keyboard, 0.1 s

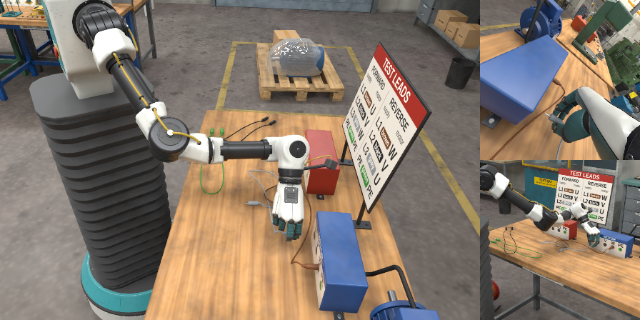R 153 721 631, 0 100 0, -7 0 -100, 9, tips 15 33 124, 24 57 126, 6 58 125, -10 43 56, -22 42 51. Base. Camera 780, 1 61 79, 100 -2 0

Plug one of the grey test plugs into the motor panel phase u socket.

> d7 x9
